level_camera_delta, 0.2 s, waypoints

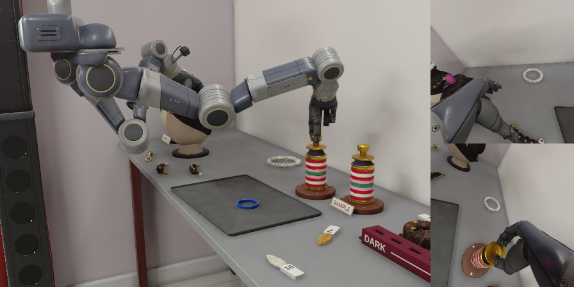R 277 280 1279, 0 100 0, 14 0 99, 25, tips 15 23 124, 24 63 125, 6 64 125, -10 40 66, -21 39 59. L -64 227 1576, 27 94 -20, -60 0 -80, 96, tips 15 12 123, 21 -106 124, 4 -106 125, -13 -107 122, -28 -104 102. Base. Camera 1209, -1 22 97, 100 3 0

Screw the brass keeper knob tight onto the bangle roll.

R500500500500502500492t500507499i500496500m500496499r500500499l500500500 L500500500500500500500
